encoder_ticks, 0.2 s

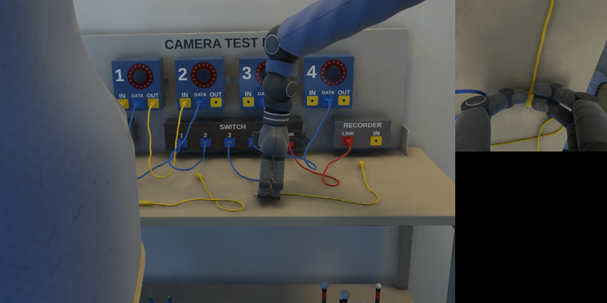R joints 90 61 -114 102 -63 0 -46, 679 -442 806, -2 12 -99, -100 7 3, 5, tips 0 -16 159, 15 13 160, -15 12 161. Torso joints 753. Camera -501 -284 1294, 95 -5 -30, -6 -100 -3
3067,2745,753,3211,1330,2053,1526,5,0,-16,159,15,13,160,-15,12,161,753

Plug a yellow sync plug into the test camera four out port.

3067,2745,753,3211,1331,2053,1526,0,0,-17,158,15,8,160,-15,11,160,753
